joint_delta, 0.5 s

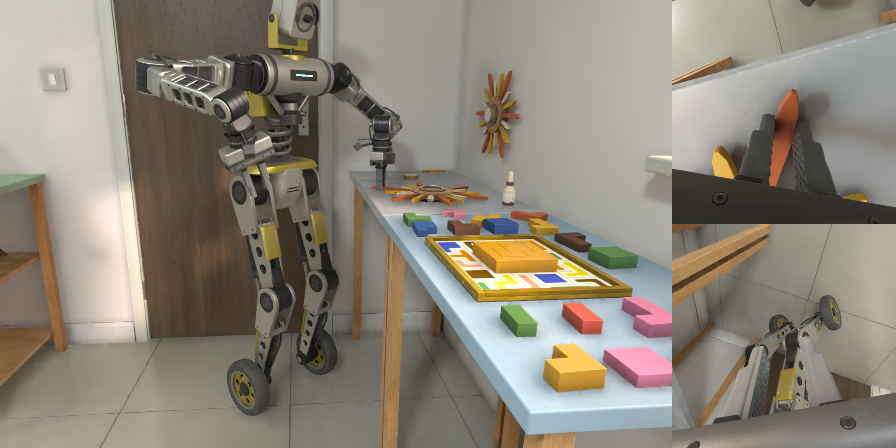R joints 70 80 -83 88 -69 80 20, 382 -411 941, -8 39 -92, -30 -89 -35, 28. L joints 19 54 -49 132 -131 96 81, 274 207 855, 0 0 -100, -33 95 0, 17. Torso joints 465. Base. Camera 1255 -1100 1145, -65 71 -26, 74 67 0

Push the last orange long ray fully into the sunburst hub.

L502500501490501495492490 B500500500
